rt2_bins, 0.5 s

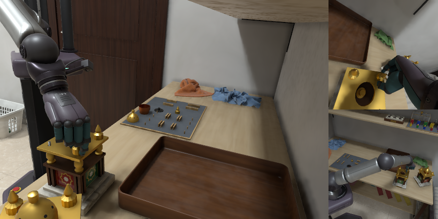R 759 -8 172, 1 0 -100, 97 26 1, 15, tips 15 25 124, 16 66 125, 7 45 69, -10 42 62, -21 41 56. Camera 1263 -112 472, -77 52 -37, 53 84 8

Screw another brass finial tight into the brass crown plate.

0 128 128 128 128 128 128 255 120 139 128 137 118 127 128 128 128 128 128 128 128 128 128
